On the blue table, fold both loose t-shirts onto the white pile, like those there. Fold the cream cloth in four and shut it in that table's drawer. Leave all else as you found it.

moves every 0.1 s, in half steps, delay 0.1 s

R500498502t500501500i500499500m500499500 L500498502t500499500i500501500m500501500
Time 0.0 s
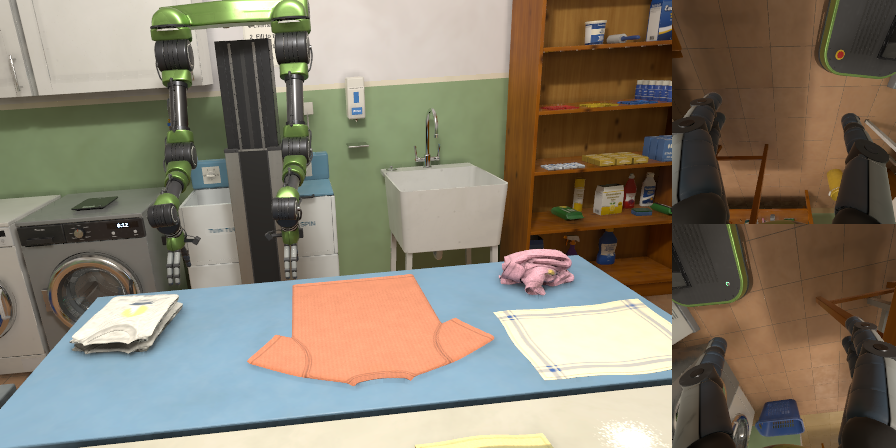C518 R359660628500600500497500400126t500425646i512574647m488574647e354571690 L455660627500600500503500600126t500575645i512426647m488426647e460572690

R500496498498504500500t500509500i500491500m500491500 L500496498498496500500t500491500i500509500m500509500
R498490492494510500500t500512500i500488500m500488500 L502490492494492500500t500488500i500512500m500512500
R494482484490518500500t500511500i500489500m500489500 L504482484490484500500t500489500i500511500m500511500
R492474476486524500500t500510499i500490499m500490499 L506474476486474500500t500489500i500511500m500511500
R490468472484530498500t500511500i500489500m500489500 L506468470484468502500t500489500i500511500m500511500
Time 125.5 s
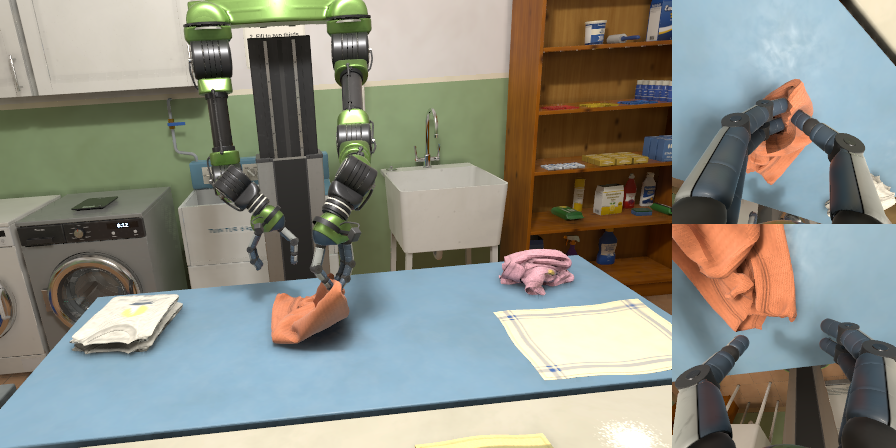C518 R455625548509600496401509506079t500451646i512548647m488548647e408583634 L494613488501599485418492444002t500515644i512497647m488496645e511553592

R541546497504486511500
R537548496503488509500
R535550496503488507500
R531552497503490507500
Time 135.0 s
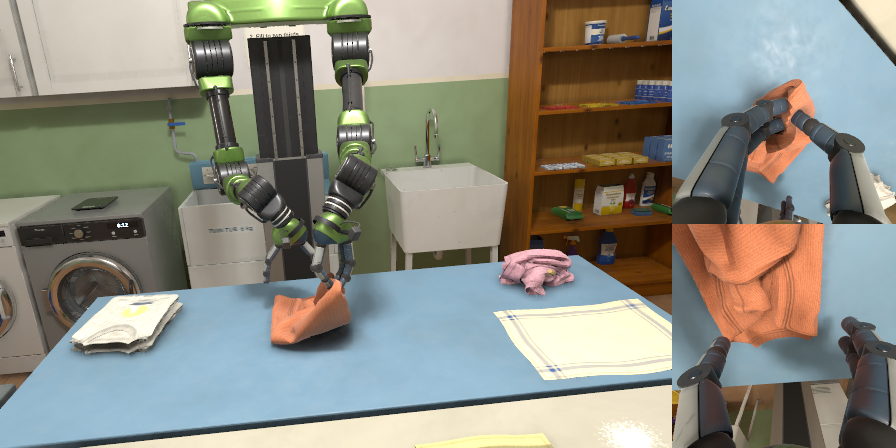C518 R464630540502600499400501493113t500434646i512565647m488564647e414580620 L494612488501599485418492444002t500515644i512497647m488496645e511554594

R474492484492504474500t500510499i500489500m500488500 L502468527
R475492482490504474500t500511500i500489500m500488500 L504466527
R475494482490504474500t500512500i500489500m500489500 L504468527
R473494481490504474500t500512500i500489500m500488500 L504466527
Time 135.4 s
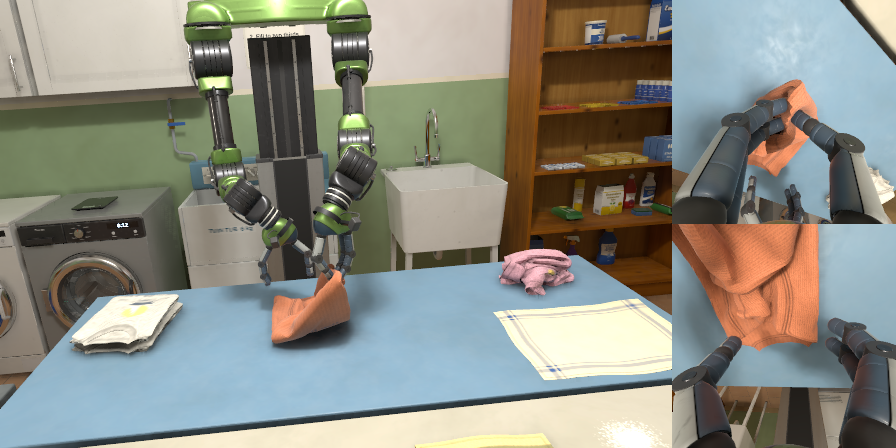C518 R461629537515599494401515495088t500446646i512552647m488551647e411581623 L494608492501599485418492444002t500515644i512497647m488496645e511558598

R473492481490506472500t500511500i500488500m500488500 L504466527
R473494481490506472500t500512500i500488500m500488500 L504466527
R474494484488504474500t500507500i500494500m500495500 L504466527
R474494484490504474500t500508499i500495499m500494499 L504468527
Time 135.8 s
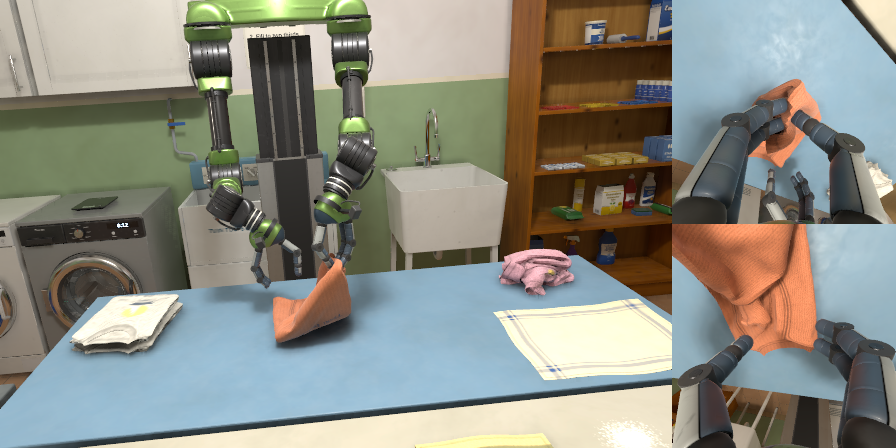C518 R457628533529595489404529496061t500460646i512539647m488538647e408581625 L495602496501599485418492444002t500515644i512497647m488496645e511561601

R478494484490504476500t500503500i500497500m500497500 L502470525500500498500
R480494487491504480500t500506499i500495499m500495499 L503474521
R486496490494502485500t500516497i500487498m500487498 L501482516
R489498494496502489500t500504500i500498500m500497500 L502486512
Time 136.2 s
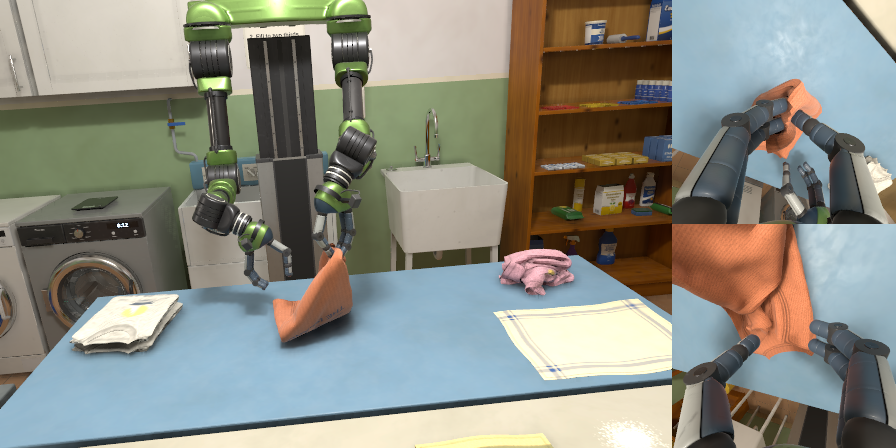C518 R453627531541590483409541496051t500466645i512534646m488533646e406582626 L495598499501599485418493444002t500515644i512497647m488496645e511562603

R494498497t500497501m500502501
hold
hold
hold
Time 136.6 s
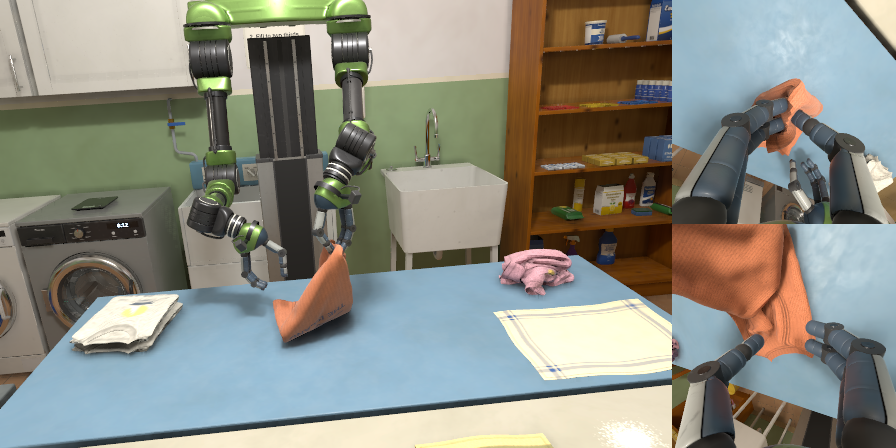C518 R453627530544588482410544496048t500467645i512533646m488532647e405582626 L495597500502599485418493444002t500515644i512497647m488496645e511563603

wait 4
Rt500499500i500501500m500501500
R507498507500502500500t500494500i500506500m500506500
R514496514500506502500
R526496525499510504500
R537494532497514506500
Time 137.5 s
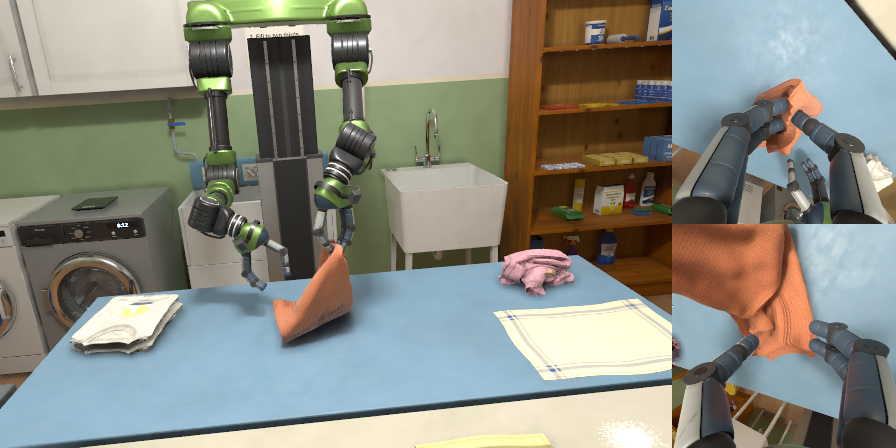C518 R454627531543588481410544498059t500461646i512537646m488537647e406582628 L495597500502599485418493444002t500515644i512497647m488496645e511563603

R545494534497516508500
R549494534497518508500
R551494533496520510500
R554494529496520510500
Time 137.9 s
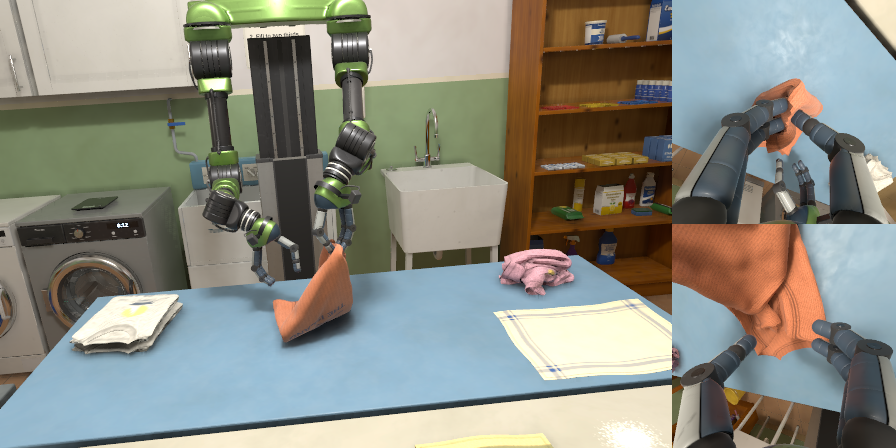C518 R461626536537590476408540505061t500460646i512538646m488539647e406583635 L495597500502599485418493444002t500515644i512497647m488496645e511563603

R554496527496520510500
R555496521496522510500
R558498520496524510500
R558498516496524510500
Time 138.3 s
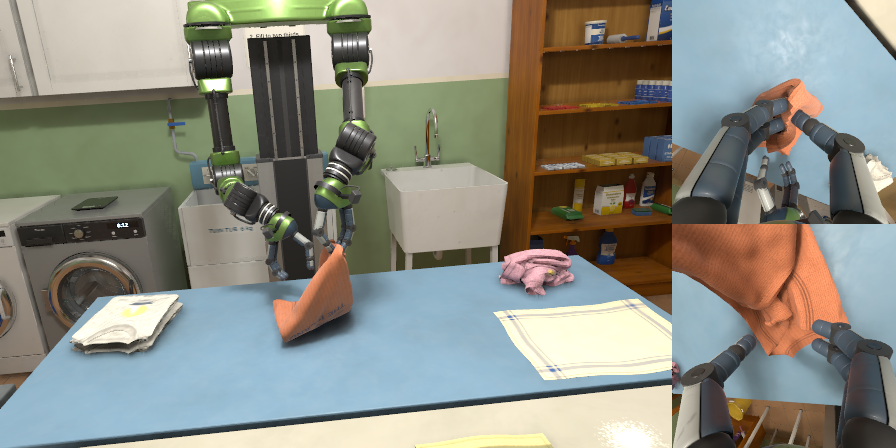C518 R469626539529591471407534516061t500460646i512539646m488539647e407584640 L495597500502599485418493444002t500515644i512497647m488496645e511563603

R559496512496524510500
R560496508496524510500
R559500499498524510500
R558506495501522508500
